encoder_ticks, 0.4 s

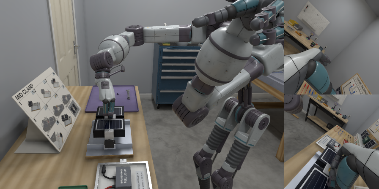R joints 101 33 -95 87 106 -50 -32, 738 6 133, -1 -1 -100, 20 98 -1, 0, tips 24 43 133, 27 72 136, 9 54 86. L joints 71 -4 30 130 -28 -89 57, 636 526 579, 97 7 -24, 7 -100 -1, 119, tips 21 14 152, 30 -130 154, 6 -130 154. Torso joints 527. Base. Camera 941 859 612, -36 -85 -39, -93 38 3
3195,2426,965,3037,3250,1481,1680,0,24,43,133,27,72,136,9,54,86,2857,2007,2388,3527,1727,1036,2701,119,21,14,152,30,-130,154,6,-130,154,527,0,0,2048

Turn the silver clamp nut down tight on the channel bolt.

3320,2434,783,3145,3010,1645,2211,0,25,50,130,28,63,132,9,55,80,2856,2007,2388,3526,1726,1036,2702,119,21,13,152,30,-130,154,6,-130,154,528,0,0,2048
